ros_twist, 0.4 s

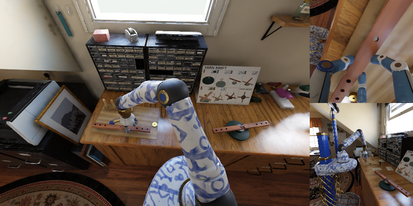R 339 432 60, 0 2 -100, 99 15 0, 39, tips 0 -25 148, 24 15 147, -24 16 147. Base. Camera 14 171 784, 61 16 -78, 26 -97 0

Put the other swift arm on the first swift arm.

twist: {linear: {x: 0.018, y: -0.082, z: 0.037}, angular: {x: 0.01, y: 0.00, z: -0.14}}
gripper: {position: 0.024}
thumb: {thumb_x: 0.000, thumb_y: 0.000, thumb_z: 0.000}
index: {index_x: 0.000, index_y: 0.000, index_z: 0.000}
middle: {middle_x: 0.000, middle_y: 0.000, middle_z: 0.000}
cmd_vel: {linear: {x: 0.000, y: 0.000}, angular: {z: 0.000}}
